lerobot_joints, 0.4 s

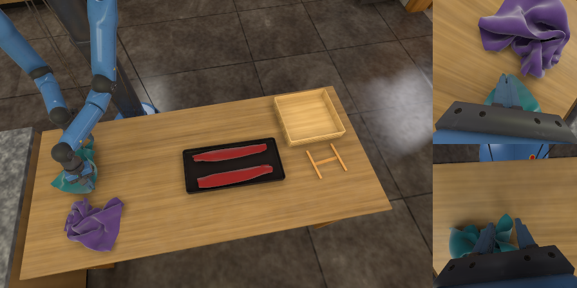R joints -24 -7 109 0 -102 17, 361 -90 43, 0 0 -100, -13 99 0, 43. L joints -28 32 63 -7 -82 -134, 620 -39 91, 26 -1 -97, 30 -95 9, 2. Torso joints 757. Base. Camera 1034 459 1121, -44 6 -90, 19 98 -2
{"right_j1.pos": -24.1, "right_j2.pos": -7.4, "right_j3.pos": 109.3, "right_j4.pos": 0.1, "right_j5.pos": -102.0, "right_j6.pos": 16.7, "right_grip.pos": 46, "left_j1.pos": -27.7, "left_j2.pos": 32.3, "left_j3.pos": 63.0, "left_j4.pos": -6.5, "left_j5.pos": -81.8, "left_j6.pos": -133.8, "left_grip.pos": 2, "t1.pos": 757.4, "forward.pos": 0.0, "left.pos": 0.0, "turn_left.pos": 0.0}

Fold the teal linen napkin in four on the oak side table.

{"right_j1.pos": -24.2, "right_j2.pos": -7.7, "right_j3.pos": 106.6, "right_j4.pos": -0.2, "right_j5.pos": -98.8, "right_j6.pos": 24.8, "right_grip.pos": 46, "left_j1.pos": -27.7, "left_j2.pos": 32.3, "left_j3.pos": 63.0, "left_j4.pos": -6.5, "left_j5.pos": -81.8, "left_j6.pos": -133.8, "left_grip.pos": 4, "t1.pos": 757.4, "forward.pos": -0.1, "left.pos": -0.1, "turn_left.pos": 0.0}
